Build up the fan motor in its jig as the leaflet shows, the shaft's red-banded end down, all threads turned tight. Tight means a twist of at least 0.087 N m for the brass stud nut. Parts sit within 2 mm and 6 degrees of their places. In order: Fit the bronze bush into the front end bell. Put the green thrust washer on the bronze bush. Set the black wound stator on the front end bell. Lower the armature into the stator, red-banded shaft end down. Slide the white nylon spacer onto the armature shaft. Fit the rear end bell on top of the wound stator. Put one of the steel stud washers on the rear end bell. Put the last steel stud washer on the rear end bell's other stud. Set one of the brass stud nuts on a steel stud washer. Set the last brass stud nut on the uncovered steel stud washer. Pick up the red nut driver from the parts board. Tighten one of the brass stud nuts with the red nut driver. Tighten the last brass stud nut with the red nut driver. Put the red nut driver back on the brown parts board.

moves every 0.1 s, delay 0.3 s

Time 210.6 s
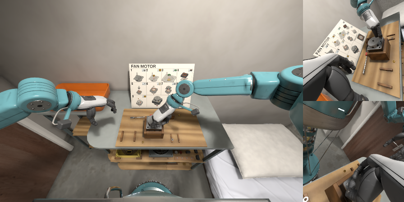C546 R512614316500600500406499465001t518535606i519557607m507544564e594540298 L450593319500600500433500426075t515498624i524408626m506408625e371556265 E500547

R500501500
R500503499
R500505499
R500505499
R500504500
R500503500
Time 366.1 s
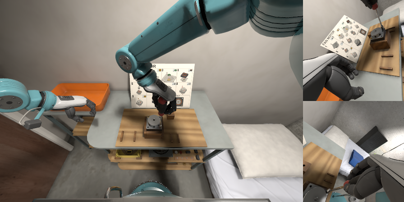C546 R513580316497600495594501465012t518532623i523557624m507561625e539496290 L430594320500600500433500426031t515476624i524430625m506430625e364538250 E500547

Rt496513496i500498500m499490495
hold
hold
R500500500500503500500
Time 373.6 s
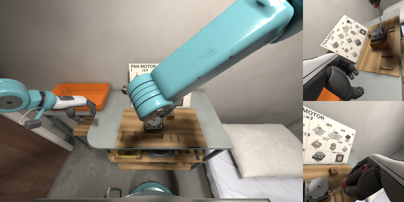C546 R515580312496599512576495564018t515529624i523563626m507560625e557495292 L430594320500600500433500426031t515476624i524430625m506430625e364538250 E500547

R498499508494500499500t501511497i499494498
R498499506495500499500t501512497
hold
R500500501t501513497
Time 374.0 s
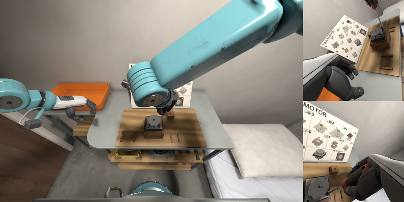C546 R515580315497600504576500565018t515528624i524562625m506559625e559496293 L430594320500600500433500426031t515476624i524430625m506430625e364538250 E500547

R500500500i499494498
hold
R500499500500502500500t501514496i499493498m500493497
R499500500500512500500
R499500499500522500500
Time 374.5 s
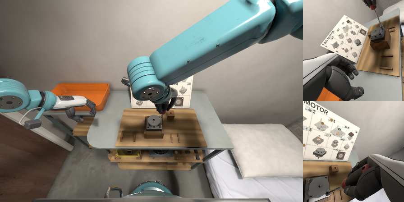C546 R514580316498600500576501565017t515528624i524562625m506559625e559497294 L430594320500600500433500426031t515476624i524430625m506430625e364538250 E500547

R499500498500527500500t501515496
R499500498500527500500
R500500499500517500500t504515496m500492496
Rt505515496i498492498m500491496
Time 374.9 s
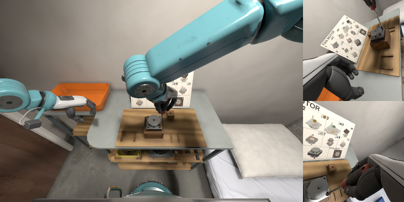C546 R514580316498600501586501551017t514529624i524562625m506559625e556498294 L430594320500600500433500426031t515476624i524430625m506430625e364538250 E500547

R500499500500501500500
hold
R500500500t506515496
R500500500500502500500
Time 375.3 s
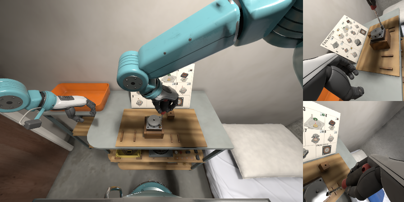C546 R514580316498600501596501528016t512530624i524562625m506559625e553500295 L430594320500600500433500426031t515476624i524430625m506430625e364538250 E500547

R500500499500512500500e499507504
R499500499500522500500t507516496
R499500499499526500500e483494494
R499500499500525500500e473479482
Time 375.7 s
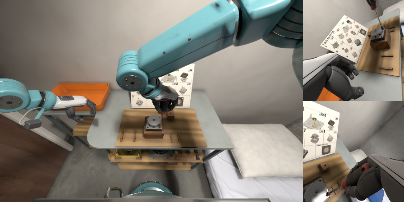C546 R514580316499600501597501525016t512529624i524561625m507558625e553500295 L430594320500600500433500426031t515476624i524430625m506430625e364538250 E500547

R499499499501517500500t511515496i498492497m499493497e479483484
hold
Rt513515496
hold
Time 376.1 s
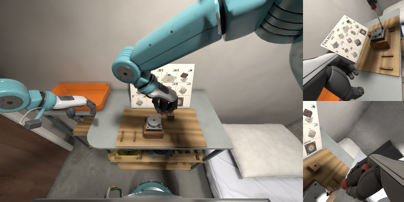C546 R513580315499600502600501491014t510530624i525561625m507558625e547498293 L430594320500600500433500426031t515476624i524430625m506430625e364538250 E500547

hold
hold
R501500500500490500500e506503504
R501500501500480500500e515506508
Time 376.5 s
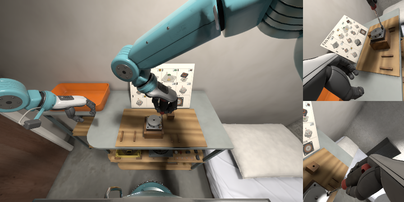C546 R513579315499600502599501489014t510530624i525561625m506557625e544496291 L430593320500600500433500426031t515476624i524430625m506430625e364538250 E500547

R502500501500475500500t512516495i497490497e520510511
R502500502500475500500e521510510
R501500502500474500500m500497498
R500500501500476500500
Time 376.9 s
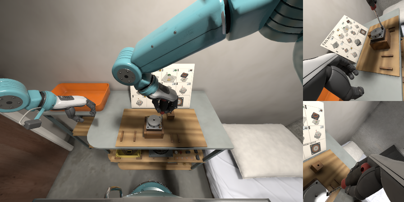C546 R514580315499600502600501508014t514530624i525562625m506556624e547498293 L430594320500600500433500426031t515476624i524430625m506430625e364538250 E500547

R500500500500485500500
Rt503515496i498487496m500499500
Rt501512496i498488496m500501501
Rt499510498i498489497m500503502
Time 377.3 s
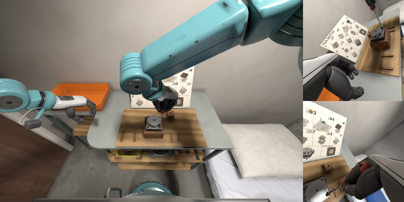C546 R514580316499600501590501543013t520530624i524564626m506553623e555499295 L430594320500600500433500426031t515476624i524430625m506430625e364538250 E500547

R500499500t499510497m500502501
R500497500i499490497
R500496500
R500494500
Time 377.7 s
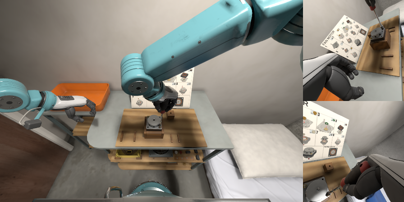C546 R514579316499600501590501544015t519530624i523564626m506555624e555499295 L430594320500600500433500426031t515476624i524430625m506430625e364538250 E500547

R500494500
R500494500
R500494500t500511497i498490497
Rt500513496i498489496m500499499
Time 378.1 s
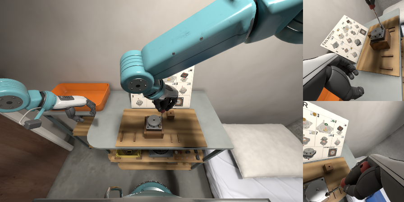C546 R514578316498600501590501544015t518530624i524563626m506555624e556498294 L430594320500600500433500426031t515476624i524430625m506430625e364538250 E500547

Rt501515496i498488496
hold
hold
R500493499502496501500
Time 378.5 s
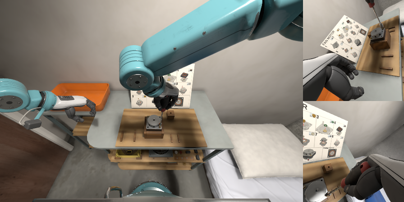C546 R514576316498600501590501544014t516530624i524563626m506555624e556497294 L430594320500600500433500426031t515476624i524430625m506430625e364538250 E500547

R497486498504492503500
R488484502508485506500
R478489509512479508500
R471496518514473512500
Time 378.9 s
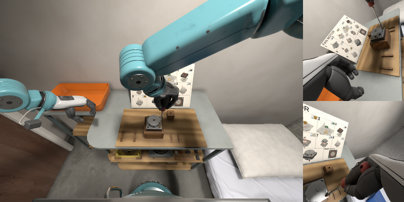C546 R514574316497600503588501547014t516530624i524563626m506555624e557497293 L430594320500600499433500426031t515476624i524430625m506430625e364538250 E500547

R469505526515469516500
R471512533513468518500e531527516
R474519537511469519500e537542521
R482530536508473518500
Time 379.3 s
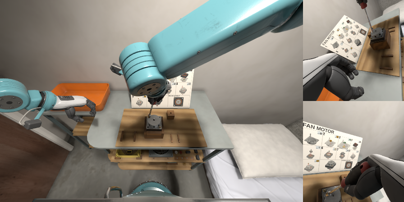C546 R504571322481597517568501573014t516530624i524563626m506555624e561494292 L430594320500600500433500426031t515476624i524430625m506430625e364538250 E500547

R491541532506477516500
R499548527504479514500
R505552523503480514500t501515496i497488496m500499501e532559505
R508554521502482514500e529559500
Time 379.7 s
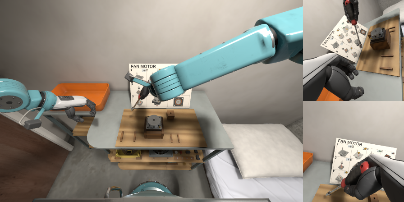C546 R493580337450585516531501595014t516530624i524563626m506555624e574509298 L430594320500600500433500426031t515476624i524430625m506430625e364538250 E500547

R510553520501483513500
R510546517500485510500
R509537513500489508500
R506526509499493506500
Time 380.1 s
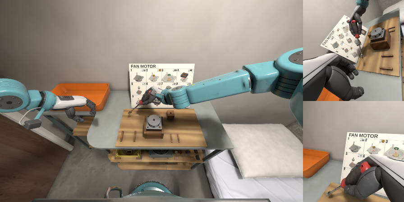C546 R494600346432573503504500600014t516530624i523563626m506555625e587532301 L430594320500600500433500426031t515476624i524430625m506430625e364538250 E500547

R504516506499496503500
R501506503500498502500
R500502501
hold
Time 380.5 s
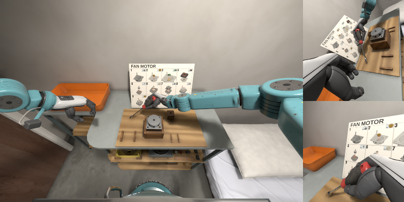C546 R497614350425566492488500599014t515530624i523563626m506555625e591550298 L430594320500600500433500426031t515476624i524430625m506430625e364538250 E500547

R500500500
Rt501513496i499490497m501501500
R503503500t500511497i499491497
R506506501t500509497i499492497m501502500
R510511502t500507498i499492498
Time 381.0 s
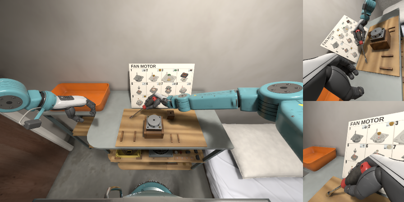C546 R497615351425565491487499599014t515530624i523563626m506555625e592552298 L430594320500600500433500426031t515476624i524430625m506430625e364538250 E500547

R512516502i499493498
R514523502t501506498
R513527502i499494498
R511529502t501505499
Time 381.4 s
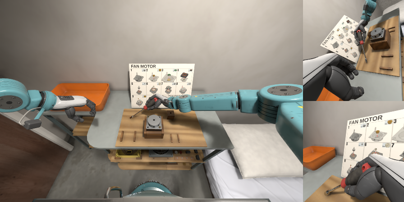C546 R499617351425565491487499599015t515530624i524563626m507556625e593554297 L430594320500600500433500426031t515476624i524430625m506430625e364538250 E500547

R508528502
R505524501i499494499
R504519500
R502513500t501505499
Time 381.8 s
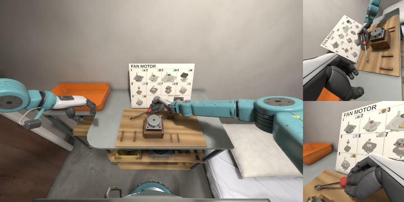C546 R505628352425565491487499599016t515530624i524564625m507558625e594563293 L430594320500600500433500426031t515476624i524430625m506430625e364538250 E500547

R501508500500500499500
hold
hold
Rt501504499i499496499
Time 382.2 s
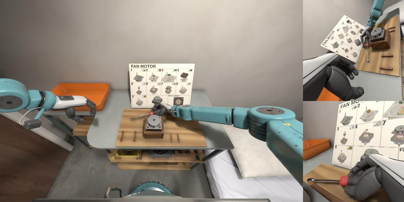C546 R506636352425565491487499599017t515529624i524563626m507558626e592570291 L430594320500600500433500426031t515476624i524430625m506430625e364538250 E500547

R500501500t500501500i500499500m500499500
Rt500499500i500501500m500501500
Rt500499500i500501500m500502500
Rt500498500i500502500m500503500
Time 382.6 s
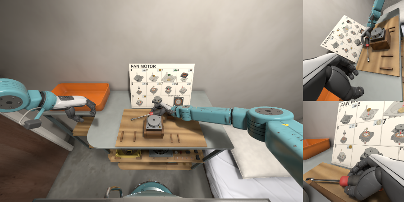C546 R506637352425565491487499599017t515529624i524563626m507558626e592571291 L430594320500600500433500426031t515476624i524430625m506430625e364538250 E500547

R500501500t500498500i500503500m500504500
Rt501494500i500505500m500509501
Rt501489500i499509500m500519500
Rt501490500i499509500m499522500
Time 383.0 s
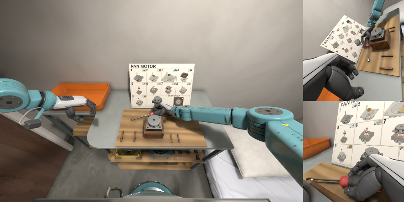C546 R506637352425566491487499599021t514527624i525565626m507559625e592571291 L430594320500600500433500426031t515476624i524430625m506430625e364538250 E500547

Rt501494500m498519499
Rt500499500m498512499
Rt500501500
R500499500m499502501
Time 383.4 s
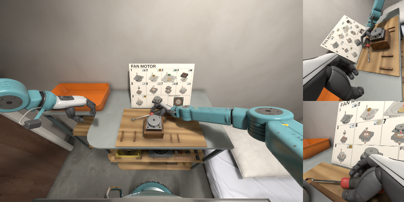C546 R506637352425566491487499599044t515517624i524575626m507577625e592571291 L430594320500600500433500426031t515476624i524430625m506430625e364538250 E500547

R502492501m500499502
R503483501m500497502
R504478501m501494501
R504478500m501493500
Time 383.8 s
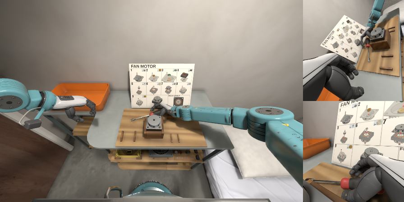C546 R507637352425566491487499599049t515517624i524576626m505585624e592570291 L430594320500600500433500426031t515476624i524430625m506430625e364538250 E500547

R504478501
R504480501
R503487500
R501495500
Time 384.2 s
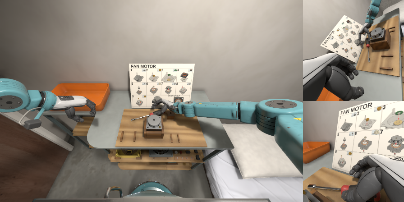C546 R508628352425566491487499599045t515517624i524576626m506578626e596563292 L430594320500600500433500426031t515476624i524430625m506430625e364538250 E500547

hold
hold
hold
hold
hold
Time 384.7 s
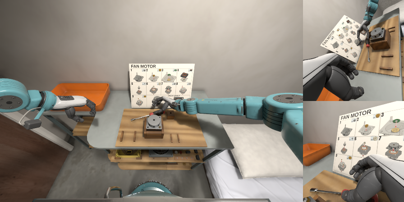C546 R509624352425566491487500599044t515517624i524576626m507577625e597558293 L430594320500600500433500426031t515476624i524430625m506430625e364538250 E500547

Re502505497
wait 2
Re502505497
hold
Re502507496
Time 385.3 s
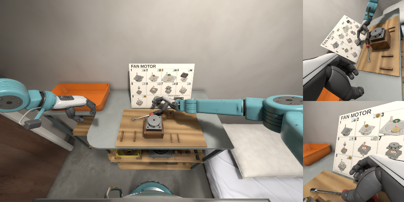C546 R509624352425566491487500599044t515517624i524576626m507577625e598560292 L430594320500600500433500426031t515476624i524430625m506430625e364538250 E500547

hold
Re502509495
Re502512494
Re502514493
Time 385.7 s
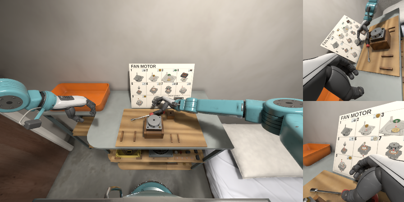C546 R509624352425566491487500599044t515517624i524576626m507577625e598562291 L430594320500600500433500426031t515476624i524430625m506430625e364538250 E500547

Re502515492
Re501518490
Re500521489
Re499523487
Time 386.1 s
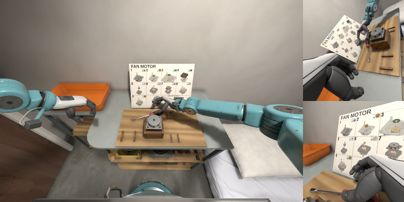C546 R509624352425566491487500599044t515517624i524576626m507577625e599566289 L430594320500600499433500426031t515476624i524430625m506430625e364538250 E500547

Re497525486
Re494526485
Re492527485
Re490527484
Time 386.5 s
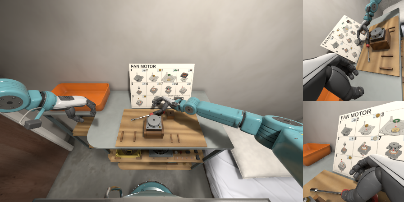C546 R509624352425566491487500599044t515517624i524576626m507577625e599574284 L430594320500600499433500426031t515476624i524430625m506430625e364538250 E500547

R499500500e487527484
R500499500e486524485
R506493497501499498500e497512489
R514486492501497496500
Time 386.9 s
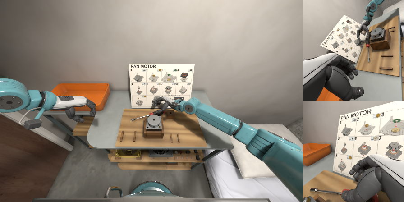C546 R509624352425566490487500599044t515517624i524576626m507577625e596585278 L430594320500600500433500426031t515476624i524430625m506430625e364538250 E500547

R526480486502495492500
R534478481503492488500
R540477477504490484500
R543477475504488482500
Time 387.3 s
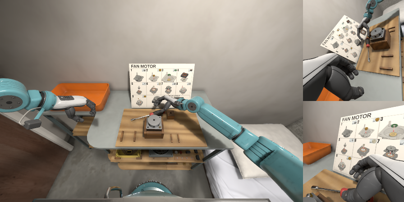C546 R513620350428569489484499599044t515517624i524576626m507577625e595590273 L430594320500600500433500426031t515476624i524430625m506430625e364538250 E500547

R544477473506487481500
R544477473507486480500
R544478473508486479500
R544478473509486480500
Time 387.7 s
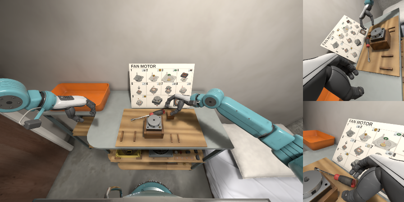C546 R531611339449584485470499595044t515517624i524576626m507577625e609580269 L430594320500600500433500426031t515476624i524430625m506430625e364538250 E500547

R544479472510486482500
R544479472510487483500
R540481475508490486500
R535484478506492490500
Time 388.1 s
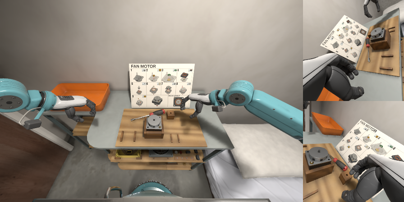C546 R550602327478597489452499588044t515517624i524576626m507577625e622567262 L430594320500600499433500426031t515476624i524430625m506430625e364538250 E500547

R527488483504495494500
R519492489503497496500
R510496495
hold
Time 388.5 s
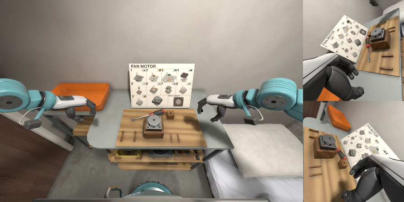C546 R566595317498600498440500580044t515517624i524576626m507577625e631553248 L430594320500600500433500426031t515476624i524430625m506430625e364538250 E500547

hold
R500500500
hold
hold
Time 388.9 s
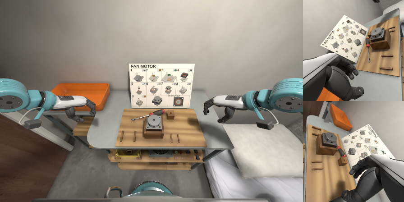C546 R570593315500600500439500579044t515517624i524576626m507577625e633547242 L430594320500600500433500426031t515476624i524430625m506430625e364538250 E500547

hold
hold
hold
hold
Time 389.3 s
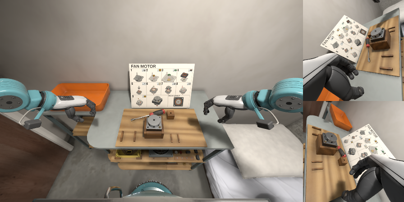C546 R570593315500600500439500579044t515517624i524576626m507577625e633547242 L430594320500600500433500426031t515476624i524430625m506430625e364538250 E500547

hold
hold
hold
hold
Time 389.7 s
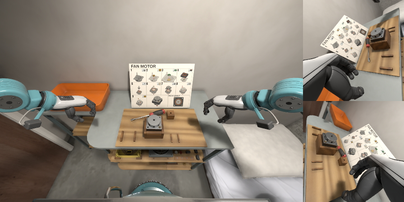C546 R570593315500600500439500579044t515517624i524576626m507577625e633547242 L430594320500600500433500426031t515476624i524430625m506430625e364538250 E500547

done
